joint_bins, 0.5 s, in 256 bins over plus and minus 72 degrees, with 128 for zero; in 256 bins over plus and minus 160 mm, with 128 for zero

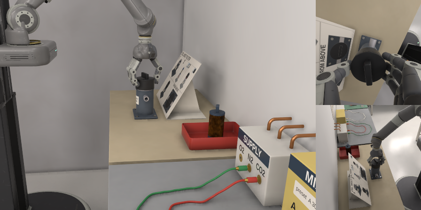R joints -20 37 -24 109 12 45 138, 577 11 173, 0 1 -100, -98 -22 0, 84, tips 0 -54 176, 30 45 178, 0 53 178, -30 44 178. Torso joints 881. Base. Camera 430 -1439 508, 14 94 -30, 99 -14 2

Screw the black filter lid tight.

119 131 117 128 138 131 159 149 128 122 128 128 131 128 128 136 128 128 130 128 128 128 128 128
